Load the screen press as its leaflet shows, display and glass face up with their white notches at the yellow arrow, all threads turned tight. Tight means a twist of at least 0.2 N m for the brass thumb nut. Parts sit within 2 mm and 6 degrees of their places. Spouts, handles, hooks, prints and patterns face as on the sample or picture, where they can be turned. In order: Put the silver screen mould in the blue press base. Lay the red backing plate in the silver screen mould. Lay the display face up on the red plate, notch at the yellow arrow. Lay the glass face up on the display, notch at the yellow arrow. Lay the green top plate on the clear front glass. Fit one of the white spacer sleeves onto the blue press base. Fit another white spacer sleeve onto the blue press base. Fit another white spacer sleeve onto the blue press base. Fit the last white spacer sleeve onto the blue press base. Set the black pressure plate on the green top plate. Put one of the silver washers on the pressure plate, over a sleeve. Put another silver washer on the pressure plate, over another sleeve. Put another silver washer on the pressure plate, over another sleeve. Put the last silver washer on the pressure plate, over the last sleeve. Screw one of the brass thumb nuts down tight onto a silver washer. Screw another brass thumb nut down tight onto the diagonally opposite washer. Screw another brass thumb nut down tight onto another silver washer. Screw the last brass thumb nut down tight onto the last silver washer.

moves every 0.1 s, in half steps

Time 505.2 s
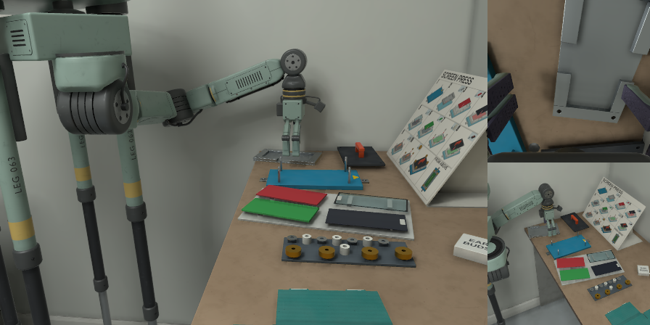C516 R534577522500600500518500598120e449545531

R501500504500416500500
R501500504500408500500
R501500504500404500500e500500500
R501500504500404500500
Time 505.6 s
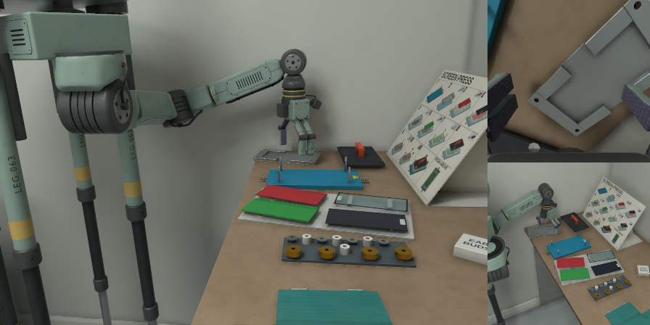C516 R534577523500600500461500592120e449546530

R499500506500402500500
R499500506500404500500e498498501
R500500507500402500500
R500500507500406500500
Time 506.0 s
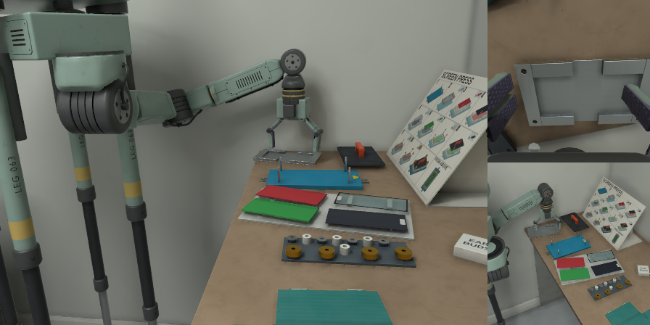C516 R534577525500600500405500533120e449546531

R501500504500404500500e500500500
R501500504500402500500
R500500507500402500500
R500500507498404501500e500500500
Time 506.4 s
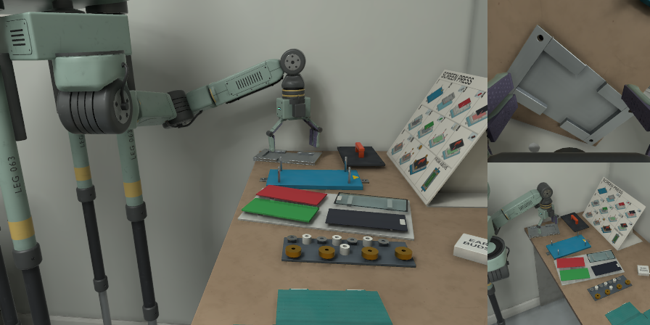C516 R534577526500600500408500461120e449547530

R500502507498404501500e501492502
R500500507500410500500
R501500509500428500500
R500500510500450500500
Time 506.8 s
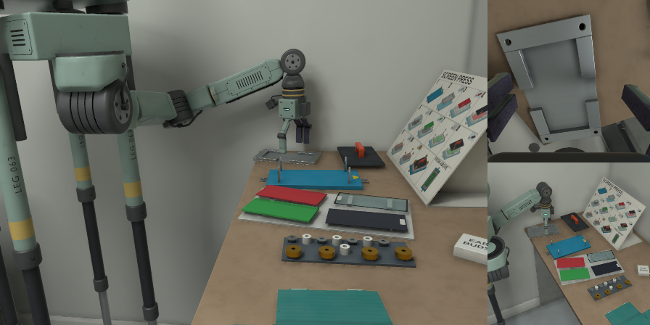C516 R534577528500600500451500413120e449546530

R500500510501472502500
R499500513501488502500
hold
hold
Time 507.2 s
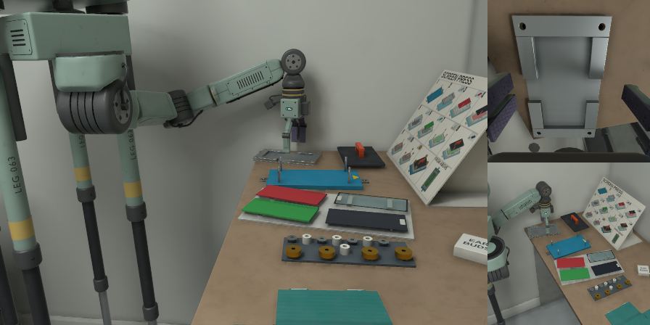C516 R534577530499600500463500407120e449546530

hold
R501508502
R501518502
R499528503e497528495
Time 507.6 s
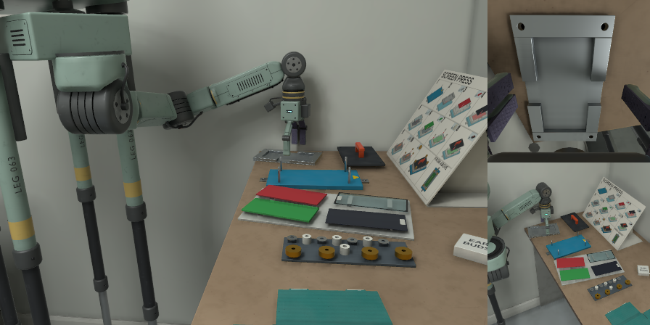C516 R534580530499600500463500407120e449547530

R498530501e498530494
R500524500
R500516500
R500508500
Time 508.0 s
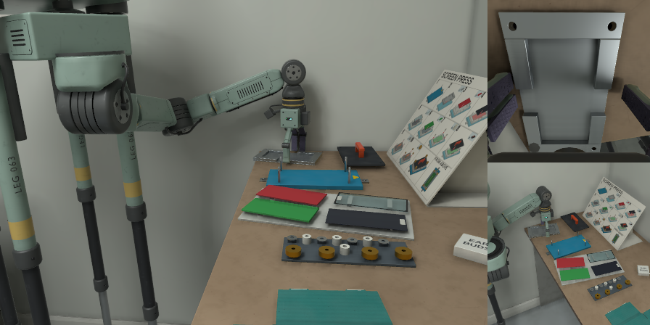C516 R534585530499600500463500407120e449552529

R500504500
hold
hold
R500500500499500498476
hold
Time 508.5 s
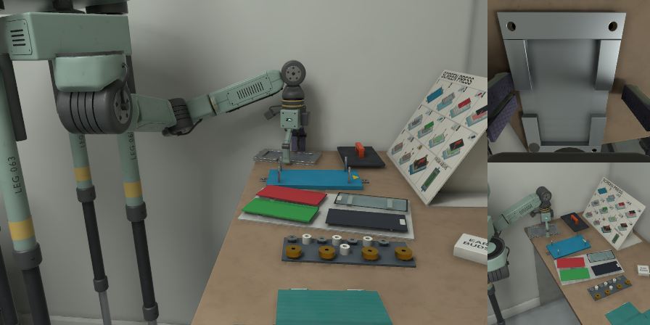C516 R534585530500600500463500407120e448552529

R500500500500500500500
hold
hold
hold
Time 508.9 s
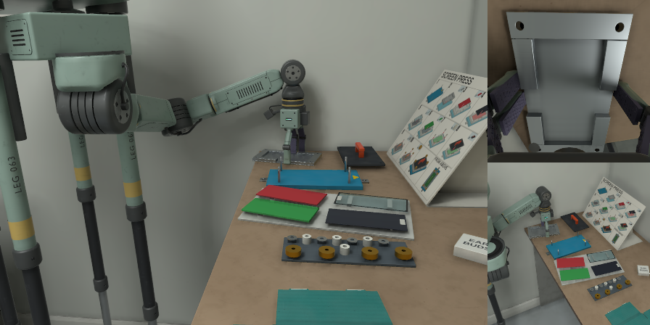C516 R534585531500600500463500407105e448552529

hold
hold
hold
hold
R502494492
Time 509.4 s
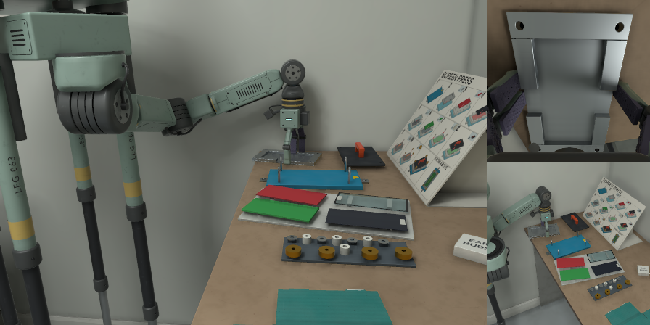C516 R534585531500600500463500407105e448552529

R503484483e503478505
R506470474500506500500e501458509
R507460464500518500500e506450508
R508462456500536500500e506438508
